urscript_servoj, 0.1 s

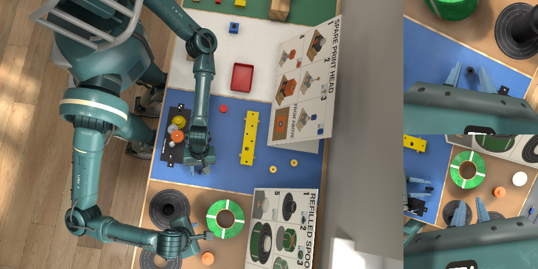R joints -9 61 32 106 75 -99 153, 378 -488 172, 29 17 -94, 50 -87 0, 24. L joints 62 -21 -92 63 -122 60 10, 357 -287 32, 9 -43 -90, -97 -22 1, 40. Torso joints 372. Base. Camera 382 -445 1368, -3 22 -98, 99 16 1
servoj([-0.1536, 1.0585, 0.5543, 1.8529, 1.3151, -1.7272, 2.6688]) # right
rq_move(200) # right
servoj([1.0737, -0.3668, -1.6032, 1.1029, -2.1213, 1.0460, 0.1730]) # left
rq_move(162) # left
set_torso([0.372])
set_base([0.000, 0.000, 0.0000])

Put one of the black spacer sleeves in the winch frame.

servoj([1.0719, -0.3670, -1.6045, 1.1006, -2.1217, 1.0431, 0.1706]) # left
